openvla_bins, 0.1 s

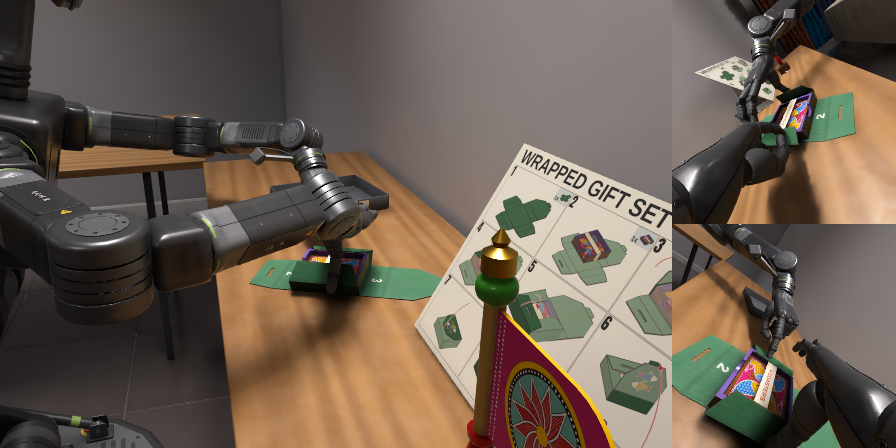R 9 58 993, 8 77 63, 19 -64 75, 96, tips 15 -36 106, 21 129 107, 4 130 108, -12 131 104, -31 125 83. L -24 29 1132, 10 99 14, -39 -9 92, 0, tips 33 -78 95, 29 -110 121, 6 -40 64, -10 -38 58, -22 -37 55. Base. Camera 1211, -2 -94 -35

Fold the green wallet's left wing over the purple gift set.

129 129 133 120 128 130 255 128 128 128 128 128 128 128 128 128 128 128 128 128 128 128 128 128 126 128 129 128 0 128 128 128 128 128 128 128 128 128 128 128 128 128 128 128 128 128 128
